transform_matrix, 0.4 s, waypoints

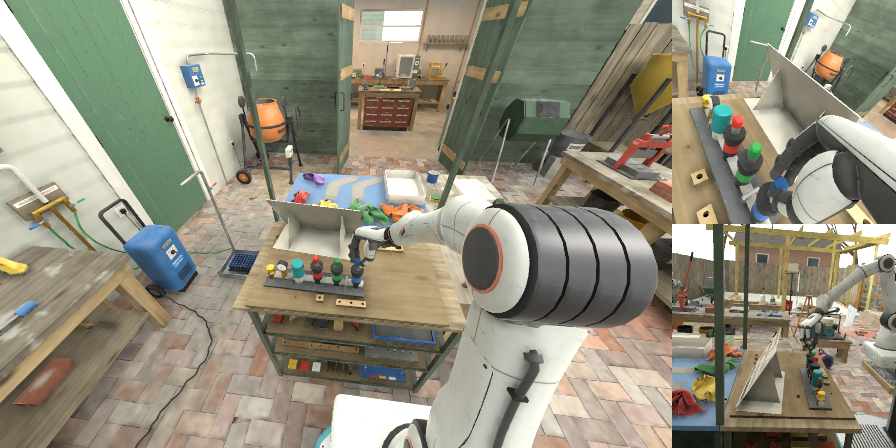R 589 145 179, -8 20 -98, 84 54 4, 11, tips 21 50 176, 35 81 178, 9 84 178, -14 61 79, -31 59 72. Base. Head 6 40. Camera 26 166 822, 76 9 -64, 11 -99 0
matrix: -0.538 0.839 -0.078 0.589 0.817 0.542 0.198 0.145 0.208 0.042 -0.977 0.179; gripper: 0.011; thumb: 0.021 0.050 0.176; index: 0.035 0.081 0.178; middle: 0.009 0.084 0.178; ring: -0.014 0.061 0.079; little: -0.031 0.059 0.072
base: 0.000 0.000 0.000
head: 0.113 0.692

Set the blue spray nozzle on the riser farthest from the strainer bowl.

matrix: -0.531 0.843 -0.080 0.589 0.822 0.536 0.192 0.145 0.204 0.036 -0.978 0.178; gripper: 0.012; thumb: 0.021 0.049 0.176; index: 0.035 0.082 0.178; middle: 0.009 0.085 0.178; little: -0.030 0.059 0.073
